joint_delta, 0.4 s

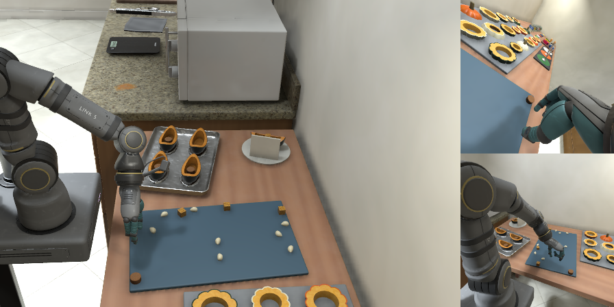R joints -13 -14 -22 140 -50 60 121, 310 -152 940, 9 -1 -100, -16 -99 -1, 21, tips 13 16 104, 12 63 106, 5 36 62. Torso joints 501. Base. Camera 412 -975 1746, 10 81 -58, 99 -9 5

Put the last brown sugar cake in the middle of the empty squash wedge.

R574541416488439393445499t500500500i500500500m500500499 B500500500
